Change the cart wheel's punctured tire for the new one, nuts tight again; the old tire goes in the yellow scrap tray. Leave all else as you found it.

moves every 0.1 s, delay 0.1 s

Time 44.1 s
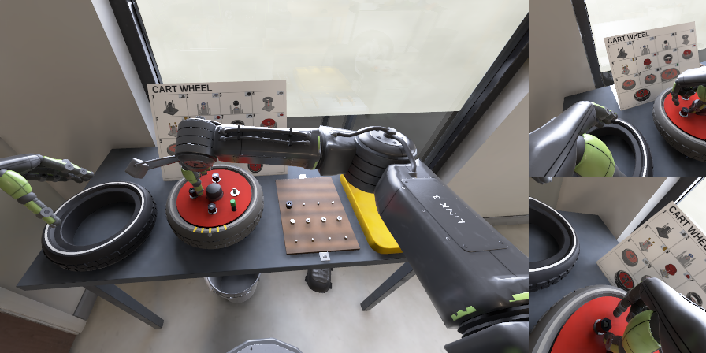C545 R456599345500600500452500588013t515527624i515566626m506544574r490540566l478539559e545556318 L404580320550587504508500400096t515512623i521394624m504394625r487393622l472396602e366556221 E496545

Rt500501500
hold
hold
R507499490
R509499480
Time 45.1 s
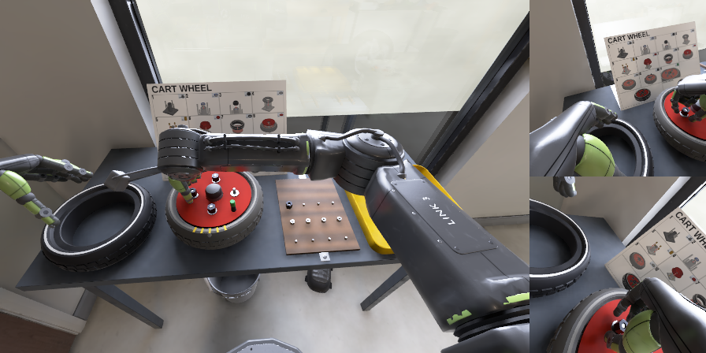C545 R451599340500600500452500588012t515528624i515566625m506544574r490540566l478539559e540556317 L404580320550586504508500400096t515512623i521394624m504394625r487393622l472396602e366556220 E496545

R524499515
R526499502i499501501
R517499488t495504499
R495499480
R479498483t500501500
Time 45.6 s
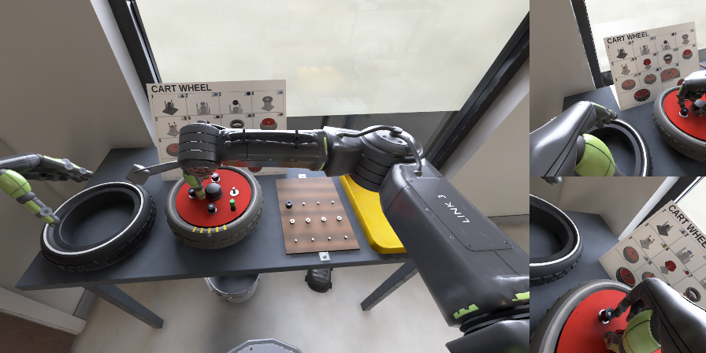C545 R458599340499600500452499588012t515528624i515566626m506544574r490540566l478539559e547556318 L404579320550587504508500400096t515512623i521394624m504394625r487393622l472396602e365556220 E496545

R476498496t501500500i501498499
R485499511i501494498
R507499519i500498499
R524499515
R526499501
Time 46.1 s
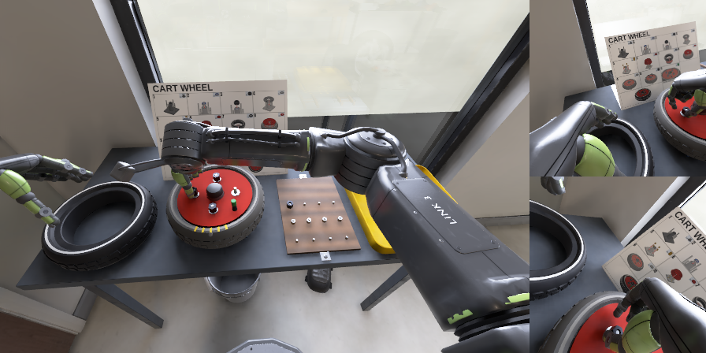C545 R455599343500600500452500588015t520524625i515565625m506544574r490540566l478539559e544556318 L405580320550586504508500400096t515512623i521394624m504394625r487393622l472396602e366556221 E496545

R518499488t494504499e514496502
R495499480t498502500e493496499 Le500500499
R478498483e475498497
R475497496
R486500511
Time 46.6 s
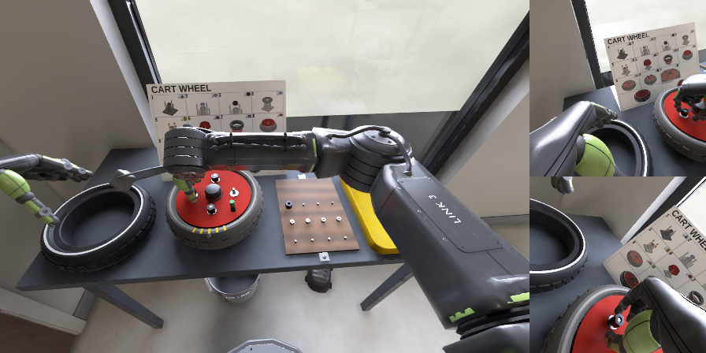C545 R451599338500600500452500588012t514528624i515567625m506544574r490540566l478539559e541555317 L404580320550586504508500400096t515512623i521394624m504394625r487393622l472396602e366556220 E496545

R507498519
R524499515
R526499501
R518499488
R496500480
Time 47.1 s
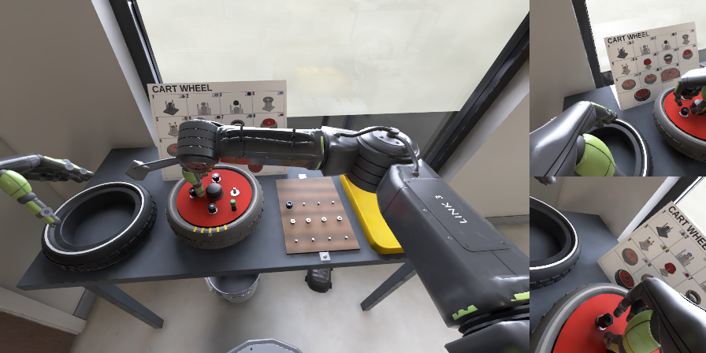C545 R458599341499600500452499588012t515528625i515566625m506544574r490540566l478539559e547556318 L404580320550587504508500400096t515512623i521394624m504394625r487393622l472396602e366556220 E496545

R478499483
R475499496
R485499510e485495498
R507498518 Le500500500
R524498516
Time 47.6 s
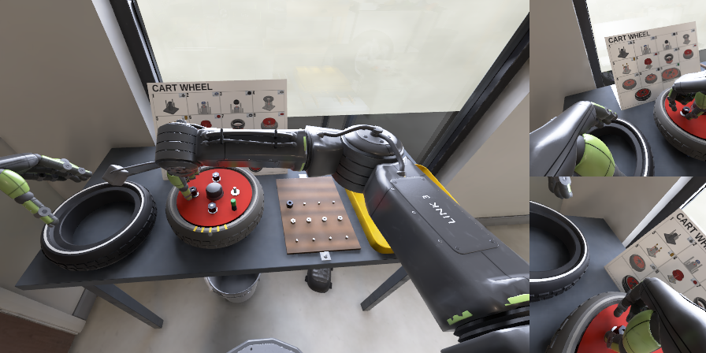C545 R452598342500600500452500588012t517527625i515566625m506544574r490540566l478539559e542554317 L404579320550586504508500400096t515512623i521394624m504394625r487393622l472396602e367556221 E496545

R526498502
R518500488t496504499
R495499479
R478499483
R476499496
